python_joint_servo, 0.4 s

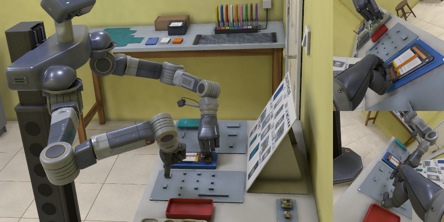R joints 70 79 -82 93 114 -85 -69, 416 -256 89, 0 0 -100, -2 100 0, 28, tips 16 17 107, 16 77 108, 6 44 74, -10 40 66, -21 39 59. L joints 22 71 -81 74 93 -64 -45, 506 -24 22, 2 0 -100, -1 100 0, 0, tips 17 -39 106, 19 -51 107, 6 -43 73, -9 -40 65, -21 -39 59. Torso joints 494. Base. Camera 700 -1602 895, -19 90 -40, 98 17 -8
right.servo_j([1.224, 1.376, -1.432, 1.619, 1.988, -1.485, -1.209])
right.gripper.move(0.028)
right.move_thumb(0.016, 0.017, 0.107)
right.move_index(0.016, 0.077, 0.108)
right.move_middle(0.006, 0.044, 0.074)
right.move_ring(-0.010, 0.040, 0.066)
right.move_little(-0.021, 0.039, 0.059)
left.servo_j([0.376, 1.234, -1.413, 1.286, 1.626, -1.119, -0.788])
left.gripper.move(0.000)
left.move_thumb(0.017, -0.039, 0.106)
left.move_index(0.019, -0.051, 0.107)
left.move_middle(0.006, -0.043, 0.073)
left.move_ring(-0.009, -0.040, 0.065)
left.move_little(-0.021, -0.039, 0.059)
torso.move(0.494)
base.move(0.000, 0.000, 0.000)

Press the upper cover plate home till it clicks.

right.servo_j([1.223, 1.376, -1.432, 1.617, 1.988, -1.485, -1.209])
right.move_index(0.016, 0.076, 0.108)
right.move_little(-0.021, 0.040, 0.059)
left.servo_j([0.373, 1.211, -1.413, 1.267, 1.623, -1.107, -0.804])
left.move_thumb(0.018, -0.042, 0.105)
left.move_index(0.019, -0.048, 0.106)
left.move_middle(0.006, -0.044, 0.069)
left.move_ring(-0.009, -0.040, 0.061)
left.move_little(-0.021, -0.040, 0.055)
